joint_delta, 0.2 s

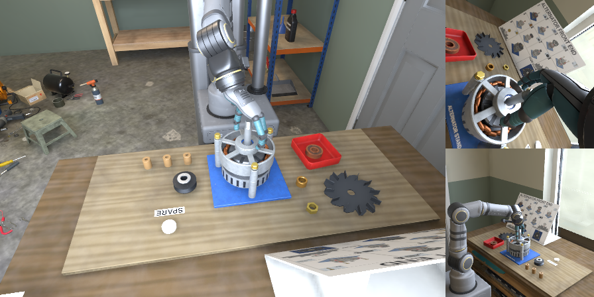R joints -15 -6 -25 111 27 47 -54, 458 -6 149, 1 -2 -100, 87 49 0, 71, tips 13 -3 104, 20 81 105, 6 81 105. Torso joints 404. Base. Camera 913 -127 527, -74 10 -67, 14 99 -1

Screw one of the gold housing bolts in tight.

R500499501493496507506500t500500500i500500500m500501500 B500500500
